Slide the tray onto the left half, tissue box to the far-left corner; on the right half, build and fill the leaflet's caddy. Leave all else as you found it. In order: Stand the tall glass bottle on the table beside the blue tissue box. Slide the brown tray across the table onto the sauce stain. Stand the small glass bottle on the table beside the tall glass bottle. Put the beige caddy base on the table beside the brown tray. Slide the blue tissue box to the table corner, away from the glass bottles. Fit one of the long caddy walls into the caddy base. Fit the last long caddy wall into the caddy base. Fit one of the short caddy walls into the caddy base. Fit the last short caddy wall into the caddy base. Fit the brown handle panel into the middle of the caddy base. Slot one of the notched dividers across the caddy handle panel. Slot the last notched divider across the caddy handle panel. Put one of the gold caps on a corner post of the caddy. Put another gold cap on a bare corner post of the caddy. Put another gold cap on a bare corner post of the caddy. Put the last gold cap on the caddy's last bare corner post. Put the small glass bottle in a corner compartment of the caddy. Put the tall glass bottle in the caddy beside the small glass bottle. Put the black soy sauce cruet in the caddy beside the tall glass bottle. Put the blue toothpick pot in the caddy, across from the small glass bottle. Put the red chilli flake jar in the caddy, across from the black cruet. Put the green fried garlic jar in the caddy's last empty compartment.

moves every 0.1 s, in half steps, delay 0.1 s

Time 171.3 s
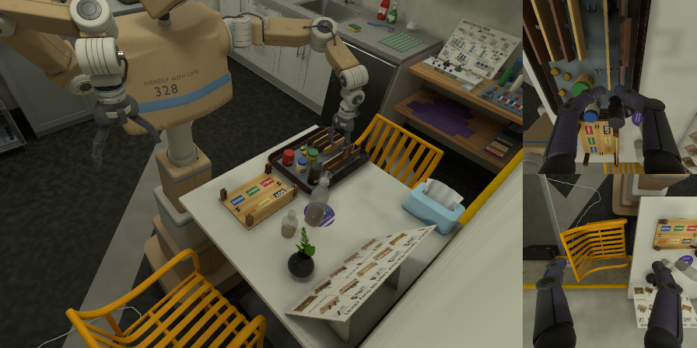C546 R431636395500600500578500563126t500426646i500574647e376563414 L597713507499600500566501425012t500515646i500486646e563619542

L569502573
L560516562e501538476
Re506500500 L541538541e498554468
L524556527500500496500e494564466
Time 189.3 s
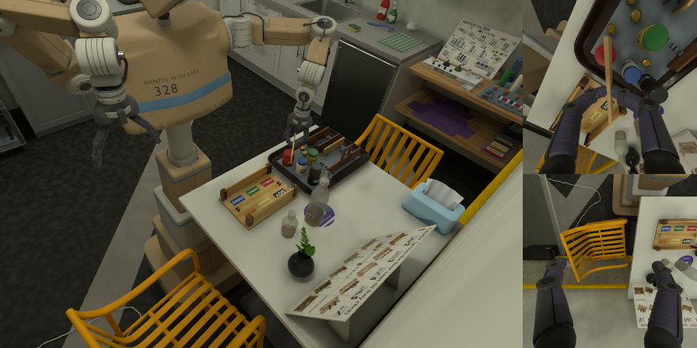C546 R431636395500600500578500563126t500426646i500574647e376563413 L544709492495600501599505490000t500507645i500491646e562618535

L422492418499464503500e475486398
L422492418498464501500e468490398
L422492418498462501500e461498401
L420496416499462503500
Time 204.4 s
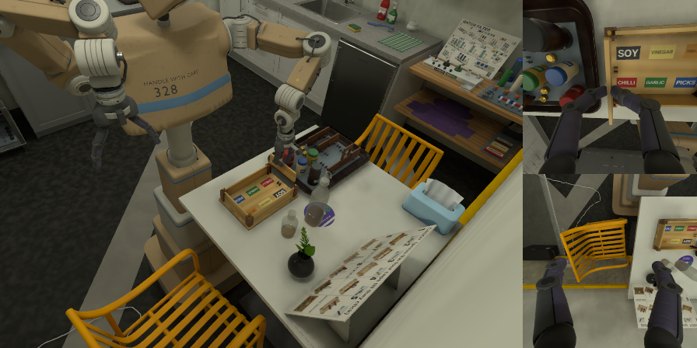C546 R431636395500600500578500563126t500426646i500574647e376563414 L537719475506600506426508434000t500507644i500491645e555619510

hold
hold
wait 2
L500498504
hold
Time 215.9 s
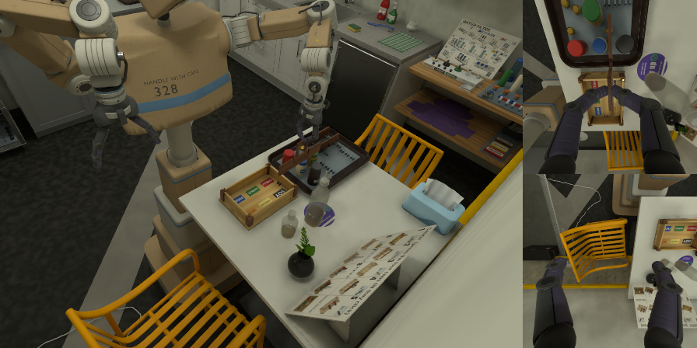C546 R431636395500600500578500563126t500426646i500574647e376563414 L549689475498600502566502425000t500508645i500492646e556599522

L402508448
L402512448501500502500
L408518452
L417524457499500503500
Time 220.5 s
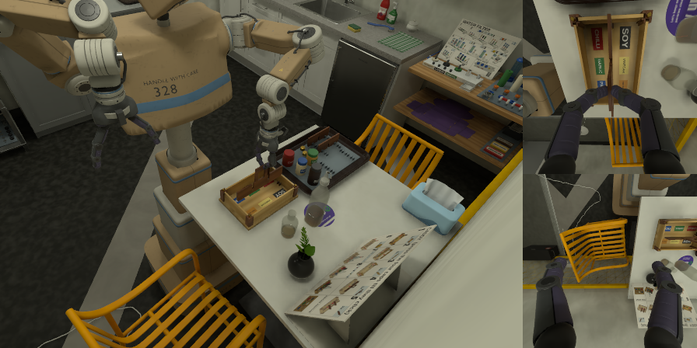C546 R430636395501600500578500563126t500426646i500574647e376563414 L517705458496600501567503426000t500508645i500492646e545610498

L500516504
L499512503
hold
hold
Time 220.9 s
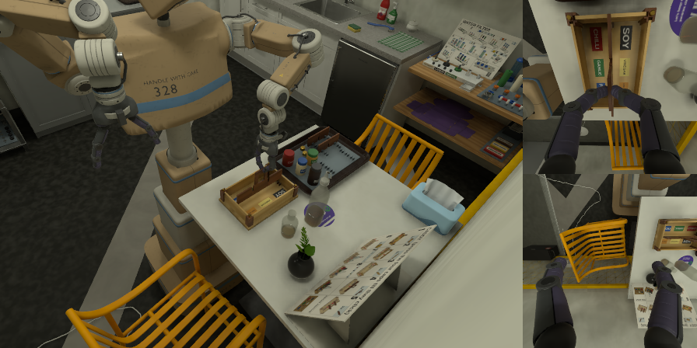C546 R431636395501600500578500563126t500426646i500574647e376563414 L517709458496600501567503426000t500508645i500492646e545612497

hold
L500514504
L500530504
L499534503
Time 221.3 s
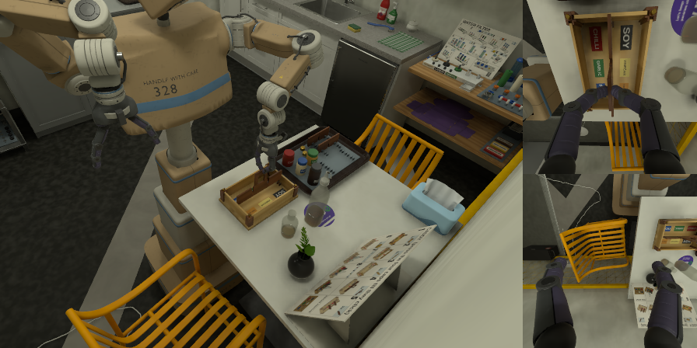C546 R430636395501600500578500563126t500426646i500574647e376563414 L517712458496600501567503425000t500508645i500492646e545614497

L499530503
L499526503
L499522503
hold
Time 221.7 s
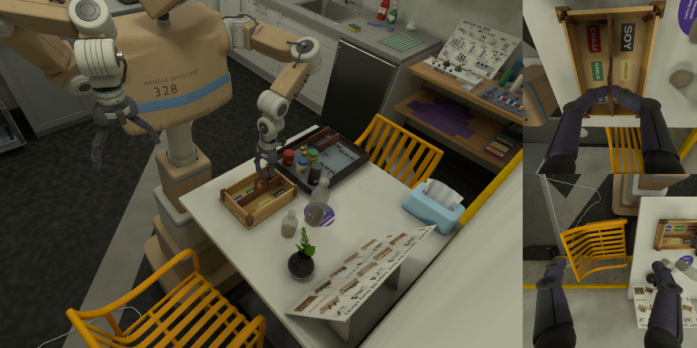C546 R431636395501600500578500563126t500426646i500574647e376563414 L517718458496600501567503425000t500508645i500492646e545619496

L499502503
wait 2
Lt500482490i500528483
Lt500494497i500511495
Lt500501500i500499500
Lt500503500i500497500
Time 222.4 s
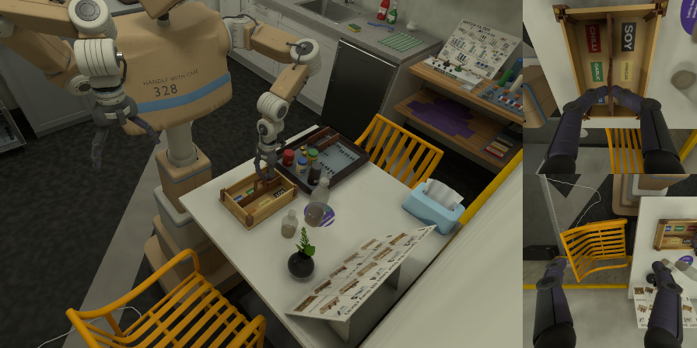C546 R430636395501600500578500563126t500426646i500574647e376563414 L517718458496600500567503425001t500509645i500492646e545619496

Lt500504500i500495500
Lt500511500i500489500
Lt500510501
Lt500506501i500493501
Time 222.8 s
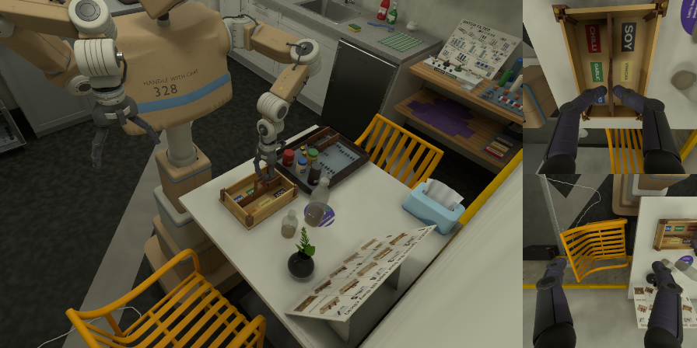C546 R431636395501600500578500563126t500426646i500574647e376563414 L517719458496600501567503426016t500517645i500485646e545619496

L499494503
L499484503
L500474504
L500462504
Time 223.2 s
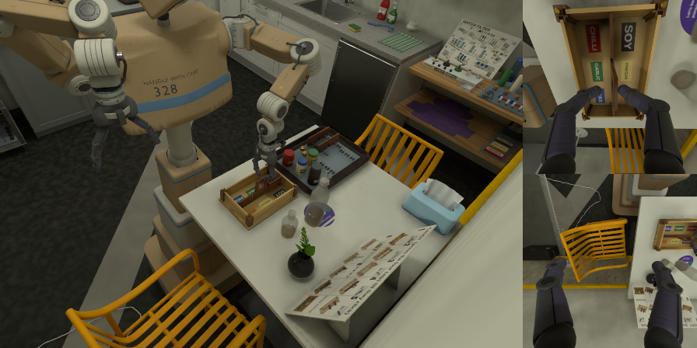C546 R430636395501600500578500563126t500426646i500574647e376563414 L517717458496600500567503426024t500520646i500480647e545618496

L499460503
L501466502
L500480504
L499490503
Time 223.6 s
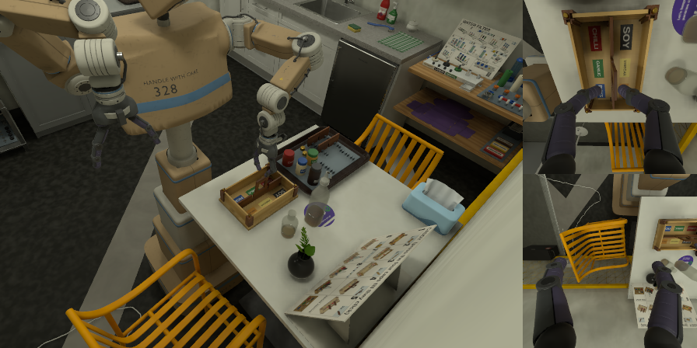C546 R430636395501600500578500563126t500426646i500574647e376563414 L517710458496600500567503426024t500520646i500480647e545614497

hold
hold
hold
B500496500
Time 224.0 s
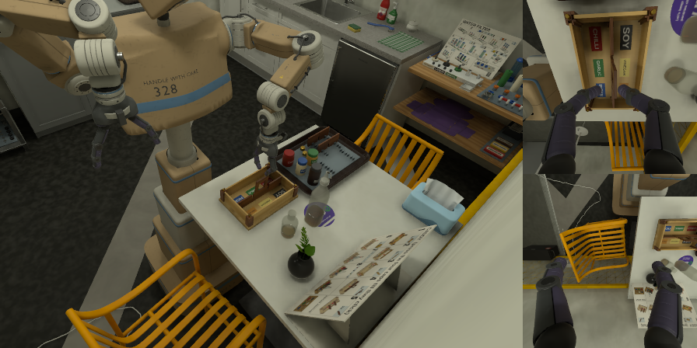C546 R431636395501600500578500563126t500426646i500574647e376563414 L517710458496600500567503426024t500520646i500480647e545613497

B498486502
B496473504
B495461505
B495455505
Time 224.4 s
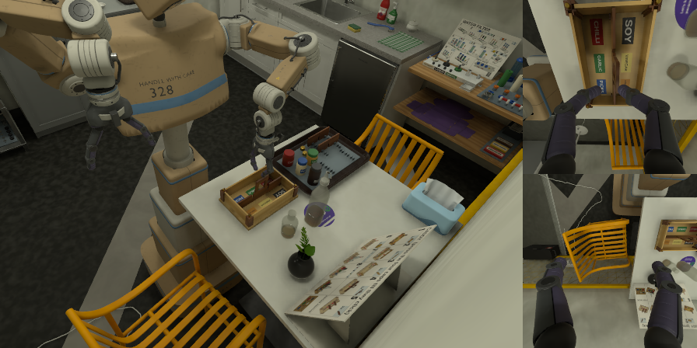C546 R424636391500600500577500563126t500426646i500574647e368563408 L510710454496600500567503426024t500520646i500480647e536613493

B495456505
B495463504
B496475503
hold
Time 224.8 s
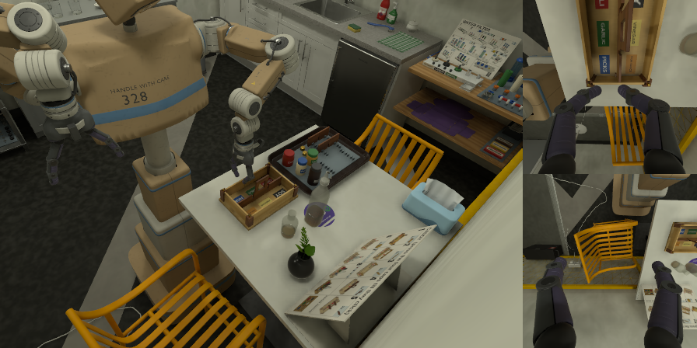C546 R410637381501600500577499564126t500426646i500574647e357563400 L496709445496600501568503427024t500520646i500480647e524614487

hold
hold
hold
hold
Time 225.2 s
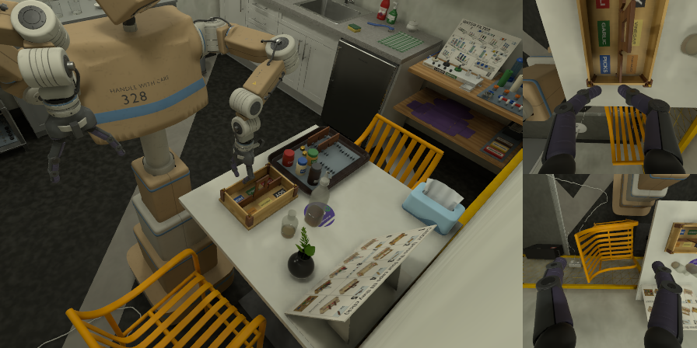C546 R412636382500600500577500564126t500426646i500574647e357563399 L497710447496600500568503427024t500520646i500480647e524614486

hold
hold
hold
hold
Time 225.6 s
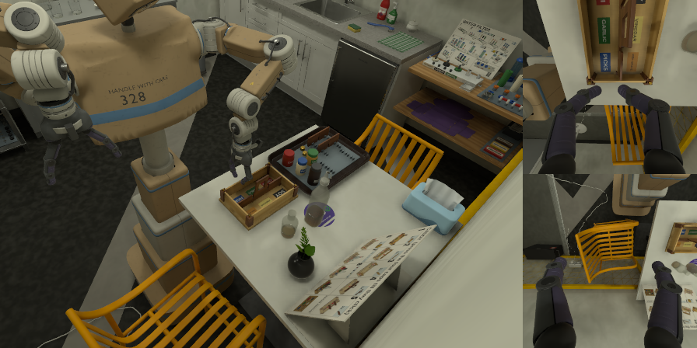C546 R411636381501600500577499564126t500426646i500574647e356563399 L496710446496600500568503427024t500520646i500480647e524613486

hold
L517498515t500498500i500503500
L537500528t500495500i500506500
L561500545
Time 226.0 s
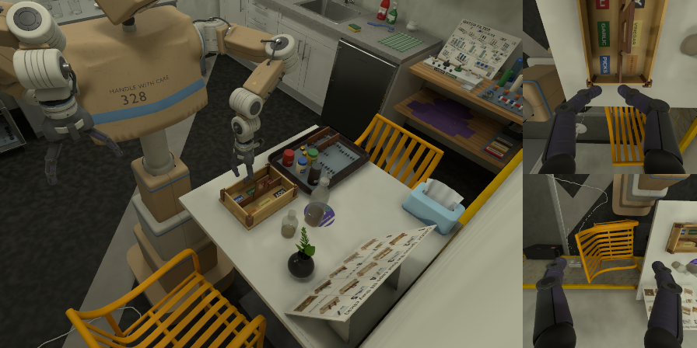C546 R411636381501600500577500564126t500426646i500574647e356563399 L500710448496600500568503427020t500518646i500482647e526613489

L577502560t500494498i500510496
L590502570499500498500t500499500i500502499
L589502573i500499500
L589502575i500497502
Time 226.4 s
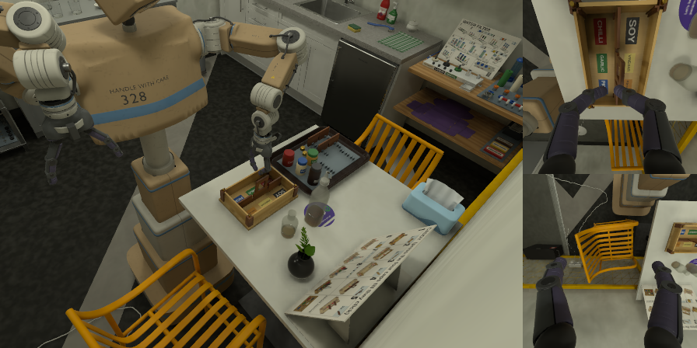C546 R411636382501600500577500564126t500426646i500574647e356563399 L517711461497600500568502427011t500515646i500487645e535613505

L586502576502502499500e524494577
L585502579501502497500
L582500577
L581502580e512520581
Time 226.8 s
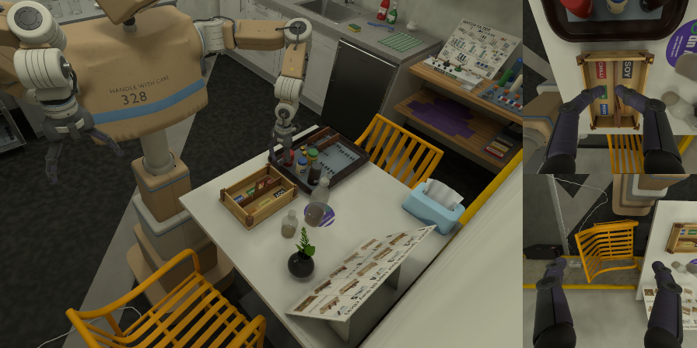C546 R411636382501600500577500564126t500426646i500574647e356563399 L535712477497600500567502426013t500515646i500485647e539613523

L577502581e507518579
L577504588
L574502585
L570500586501502497500e496516560
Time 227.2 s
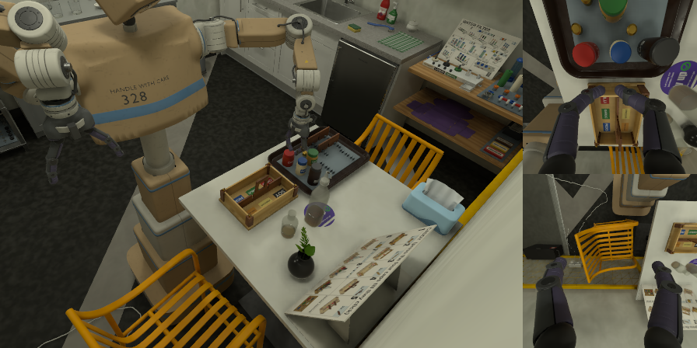C546 R412636382500600500577500564126t500426646i500574647e357563399 L552713494497600500568502426013t500515646i500485647e540616539

L569502589e495516558
L566504592
L566504592500500496500
L563506594
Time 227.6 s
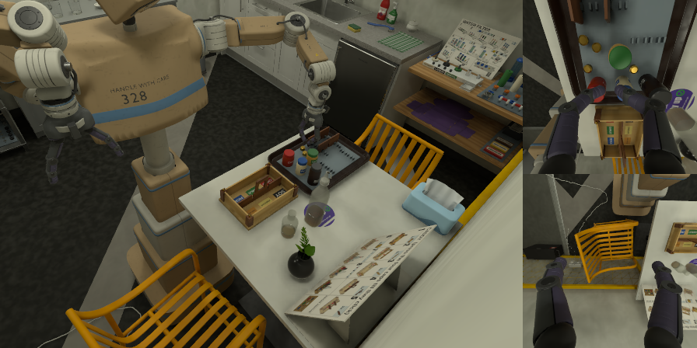C546 R412636382500600500577500564126t500426646i500574647e357563399 L566714513498600500567501426013t500515646i500485647e538619550

L561506594
L558510598
L555512597e498522507
L553514597e501528497
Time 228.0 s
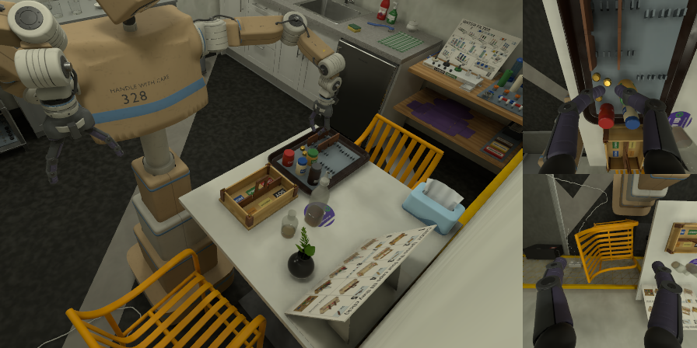C546 R412636382501600500577500564126t500426646i500574647e357563399 L579717532498600500567501426013t500515646i500485647e537622555

L548518595e506532483
L542524585500502496500e506534472
L534530570e508542460
L519532544e506538465
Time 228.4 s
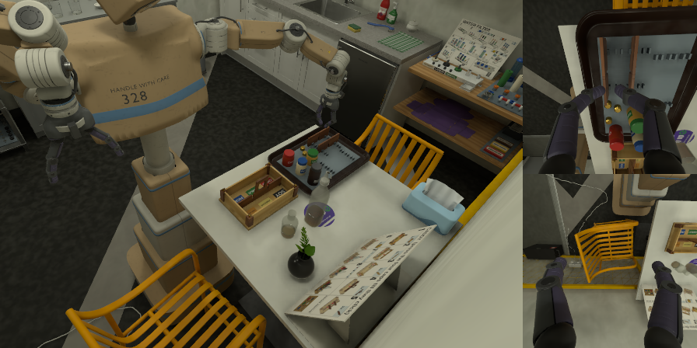C546 R412636382500600500577500564126t500426646i500574647e356563399 L588722550499600500567500425013t500515646i500485647e538629550

L507526519
L500514504
hold
hold
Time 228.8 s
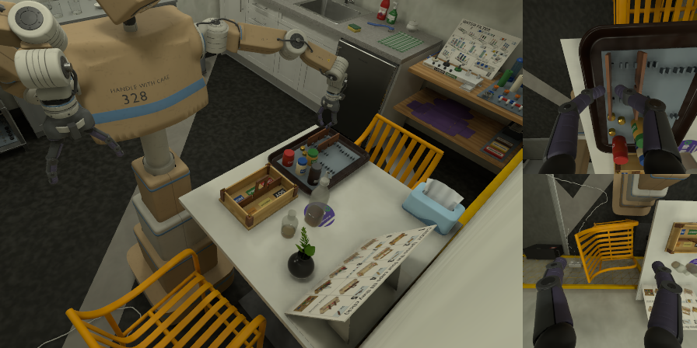C546 R412636382500600500577500564126t500426646i500574647e356563399 L590726553500600500566500425013t500515646i500485647e538633548

hold
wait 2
L494496500
L491494499
L490494497
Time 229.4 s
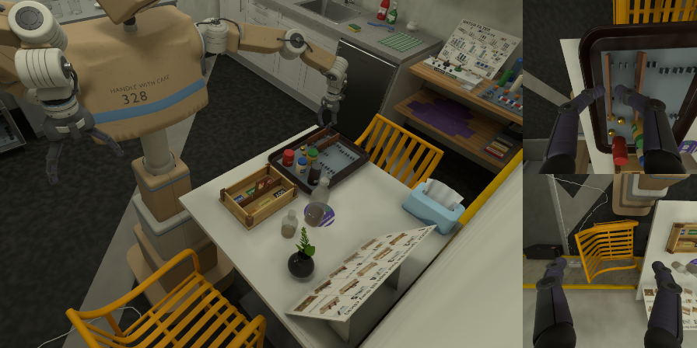C546 R412636382500600500577500564126t500426646i500574647e357563399 L590726553500600500566500425013t500515646i500485647e538632549

hold
hold
L496498500
L492506501497500497500
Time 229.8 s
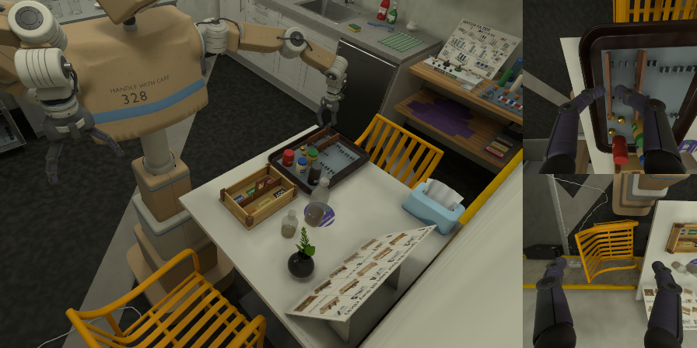C546 R412636382500600500577500564126t500426646i500574647e357563399 L589726552500600500566500425013t500515646i500485647e538632549

L491516504494500496500
L491524504493500494500
L493528503
L494526500
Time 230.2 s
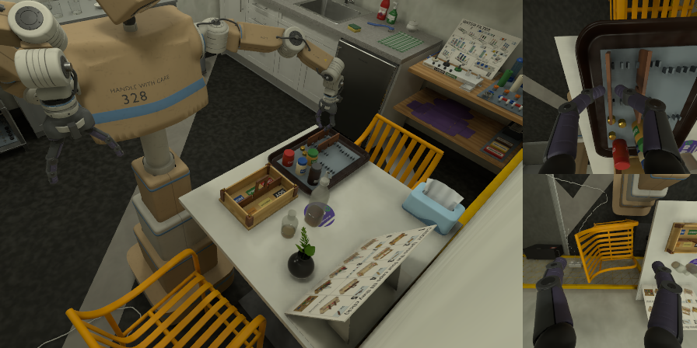C546 R411636382500600500577500564126t500426646i500574647e357563399 L588732553503600497566496425013t500515646i500485647e537633553

L495520498
L496510500
hold
hold
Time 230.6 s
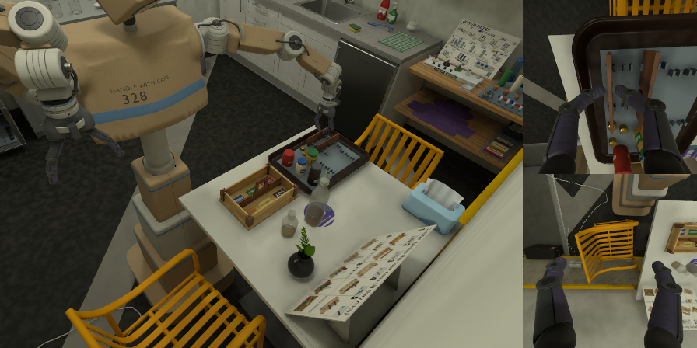C546 R412636382500600500577500564126t500426646i500574647e357563399 L588735553503600497566496425013t500515646i500485647e536636552

hold
Lt500495500i500505500
hold
Lt500495500i500505500
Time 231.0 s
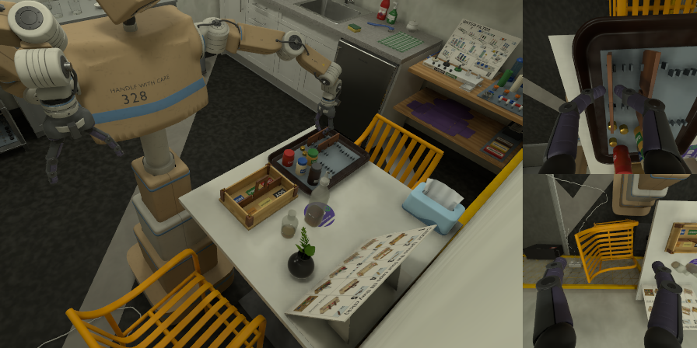C546 R412636382500600500577500564126t500426646i500574647e357563399 L588735553503600497566495425007t500512646i500488647e536636552

Lt500495500i500506500
Lt500495500i500506500
Lt500491496i500515493
Lt500482489i500528482
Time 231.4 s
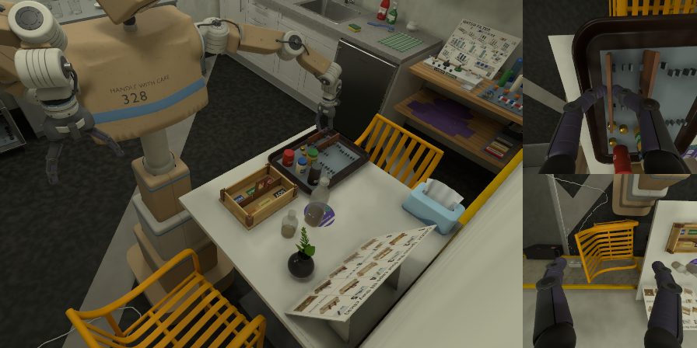C546 R411636382500600500577500564126t500426646i500574647e357563399 L588735553503600497566495425002t500509647i500491648e536636552

Lt500474483i500538472
L496492500t500475484i500536474
L496478500t500475485i500537474
L495460498
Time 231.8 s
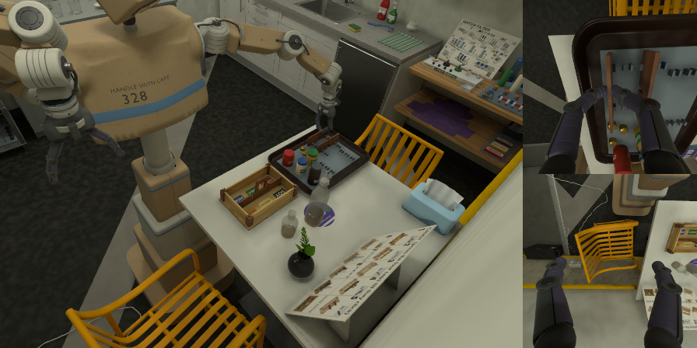C546 R412636382500600500577500564126t500426646i500574647e357563399 L588734552503600497566495425000t500508645i500492646e536635553

L489440487500494500500
L482430471500488500500
L470432445501480502500
L460438425501472504500
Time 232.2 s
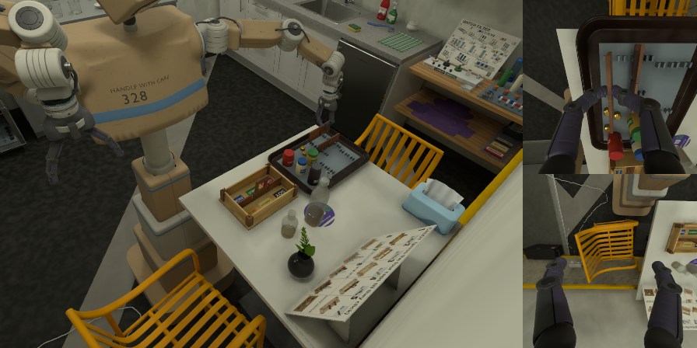C546 R411636382500600500577500564126t500426646i500574647e357563399 L586721547504600497572495431000t500508645i500492646e535626559

L452446411501466504500
L448456406501464504500
L443464404500464504500
L439468404500462504500
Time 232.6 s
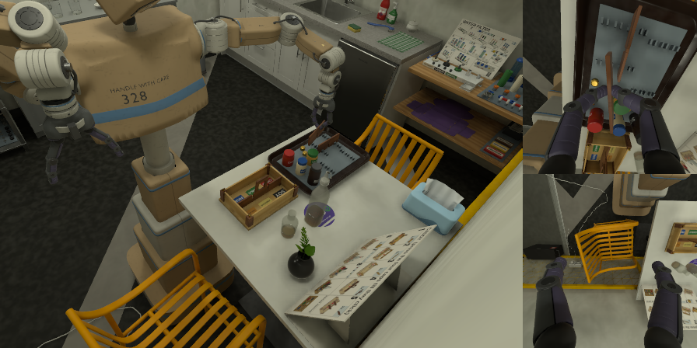C546 R412636382500600500577500564126t500426646i500574647e357563399 L576712528503600499587497450000t500508645i500492646e535623560

L438472408500462504500
Re506500500 L436474407500462504500e516486453
L432478409500462506500e515476445
L430480409500460504500e514470437
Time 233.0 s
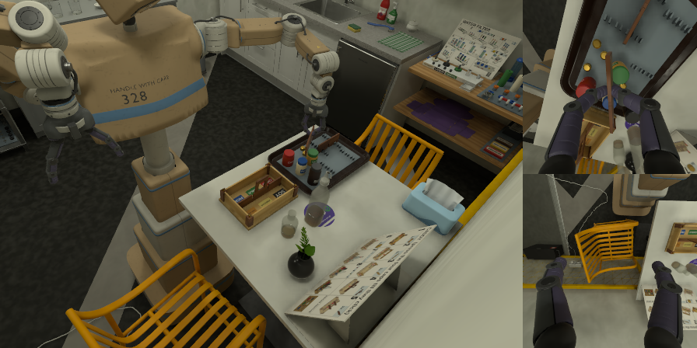C546 R412636382500600500577500564126t500426646i500574647e357563399 L564708509501600499597499475000t500508645i500492646e538620552

L427482413500460504500e513474439
L425482413500460504500e510478434
L422484417500460504500e508480432
L421482419500462504500e505482431
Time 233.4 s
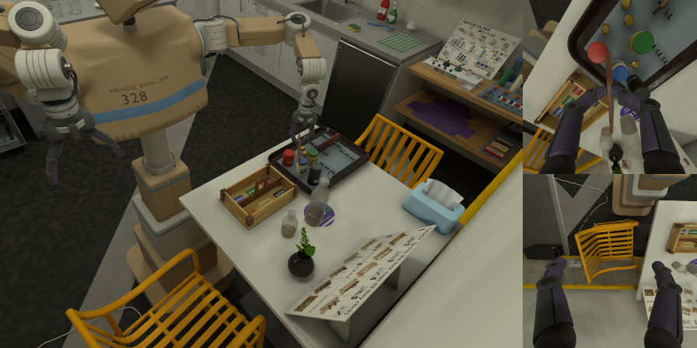C546 R412636382500600500577500564126t500426646i500574647e357563399 L549705491499600499600501503000t500508645i500492646e540615540

L419484420498462505500e502486428
L419484424498460505500e498482428
L415484426498460505500e494484425
L415484430499462503500e489486423
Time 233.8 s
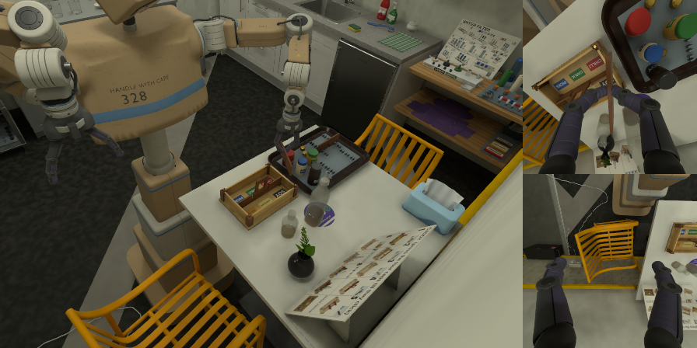C546 R411636382500600500577500564126t500426646i500574647e357563399 L533702475497600498595503530000t500508645i500492646e539612525

L411484432497462503500
L409486433497460503500
L414492439497464503500
L421504447497468503500
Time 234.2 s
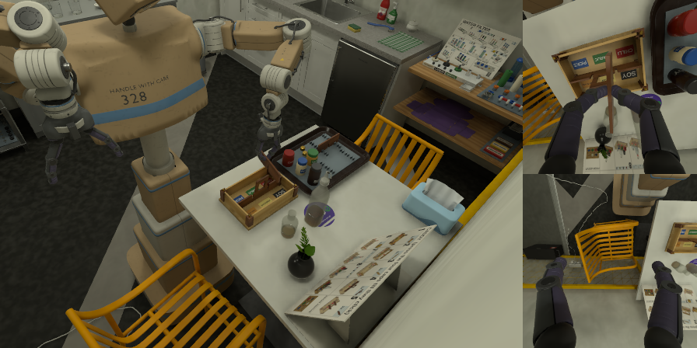C546 R411636382500600500577500564126t500426646i500574647e357563399 L515700461496600496584505554000t500508645i500492646e536611510

L434530457497474503500
L452554470499480503500
L473568485499488503500
L487566494498494501500
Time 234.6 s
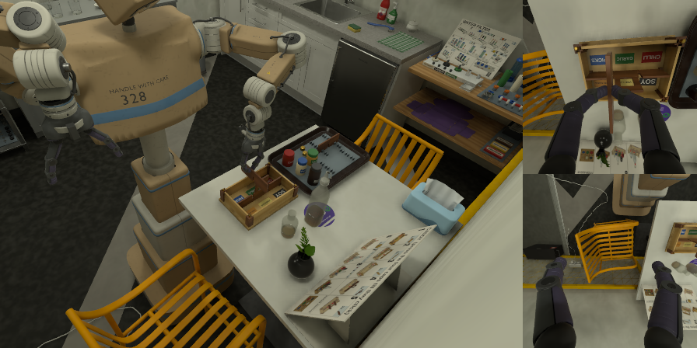C546 R411636381501600500577500564126t500426646i500574647e357563399 L505710453495600495575507566000t500508645i500492646e533619499

L496552501
L499536503
L500516504
hold
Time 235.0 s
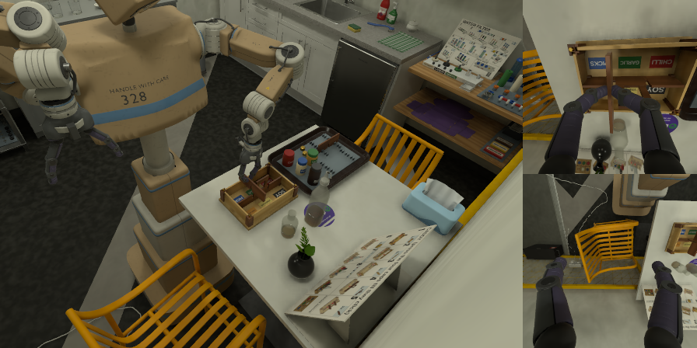C546 R411636382501600500577500564126t500426646i500574647e356563399 L504718453495600494574507566000t500508645i500492646e532624498

L499498503
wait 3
L500498504
L501498504
hold
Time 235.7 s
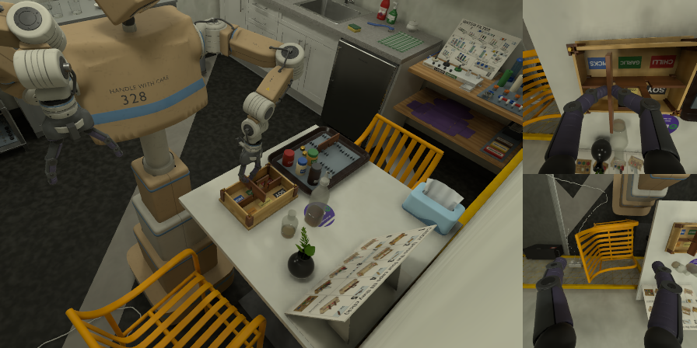C546 R411636381501600500577500564126t500426646i500574647e357563399 L504719453495600494575507566000t500508645i500492646e532625498

hold
hold
L500502504
L500508506
L500512506
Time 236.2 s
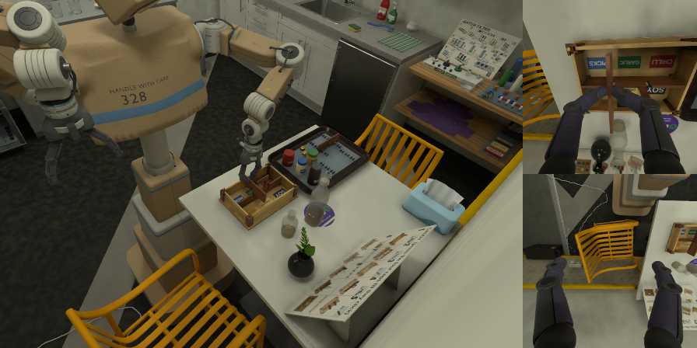C546 R411636381501600500577500564126t500426646i500574647e357563399 L505719454495600494574507566000t500508645i500492646e532625499

L500514504
L499516503
L497518503
L499514503
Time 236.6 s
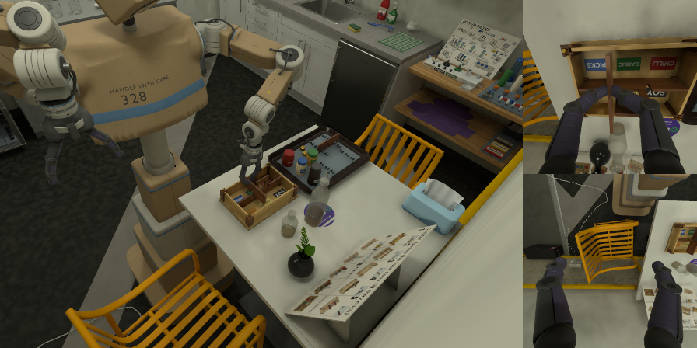C546 R411636382501600500577500564126t500426646i500574647e357563399 L505723454495600494574507566000t500508645i500492646e532628499

L499508503
hold
hold
hold
